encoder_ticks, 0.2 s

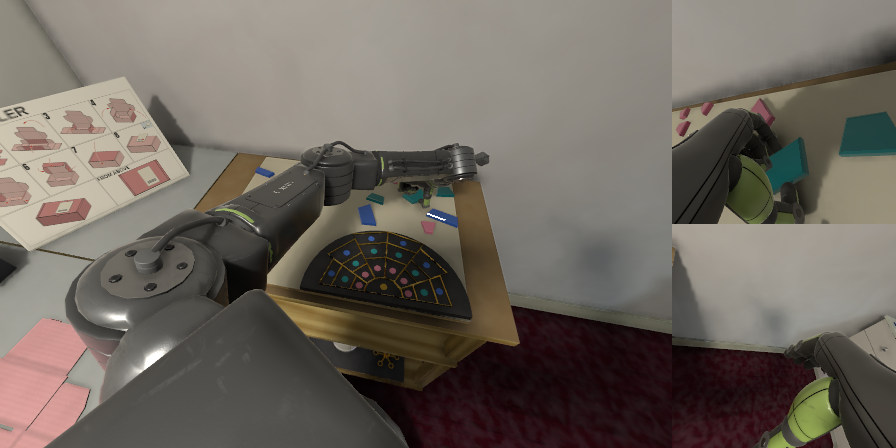R joints 76 42 -47 108 -123 103 -133, 520 -206 256, 0 0 -100, 100 0 0, 96, tips 15 -12 123, 21 106 124, 4 106 125, -13 107 122, -28 104 102. L joints 74 23 -82 55 40 -90 103, 640 280 9, 0 0 -100, -36 -93 0, 21, tips 16 -21 106, 17 -70 107, 6 -44 73, -10 -40 65, -21 -40 59. Torso joints 312. Base. Head 44 49. Camera 79 54 538, 47 46 -75, 70 -72 0
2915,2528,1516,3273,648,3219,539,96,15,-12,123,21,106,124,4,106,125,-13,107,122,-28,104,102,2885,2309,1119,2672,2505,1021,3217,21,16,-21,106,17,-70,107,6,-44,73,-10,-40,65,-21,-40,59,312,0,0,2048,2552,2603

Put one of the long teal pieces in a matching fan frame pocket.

2915,2528,1516,3273,648,3220,540,96,15,-12,123,21,106,124,4,106,125,-13,107,122,-28,104,102,2886,2311,1120,2677,2505,1018,3218,5,16,-27,105,18,-64,105,6,-44,70,-10,-40,62,-20,-40,57,312,0,0,2048,2552,2603
